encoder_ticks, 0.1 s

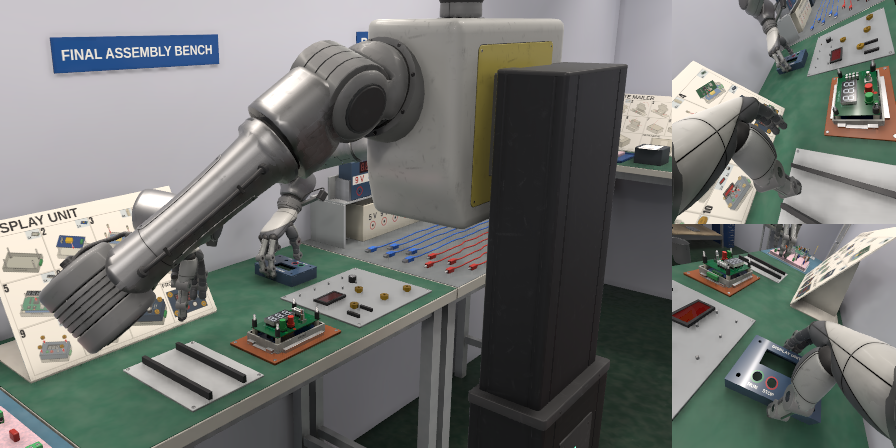R joints 59 29 -61 34 113 -75 -82, 676 -231 827, -21 0 -98, 2 100 0, 82, tips 11 2 134, 26 100 135, 7 100 135, -11 45 61. L joints 20 52 -47 126 41 -57 13, 506 179 909, 0 0 -100, -64 77 0, 84, tips 11 -1 133, 26 -101 135, 7 -101 135, -11 -43 71. Torso joints 845. Base. Camera -497 898 1418, 64 -72 -28, -75 -66 0
2717,2374,1351,2439,3330,1192,1113,82,11,2,134,26,100,135,7,100,135,-11,45,61,2274,2643,1513,3476,2510,1400,2201,84,11,-1,133,26,-101,135,7,-101,135,-11,-43,71,845,0,0,2048

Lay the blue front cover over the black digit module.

2702,2459,1297,2622,3366,1274,1224,67,13,32,132,25,84,135,7,86,134,-11,46,61,2273,2643,1514,3477,2509,1399,2202,84,11,-1,133,26,-101,135,7,-101,135,-11,-43,72,845,0,0,2048
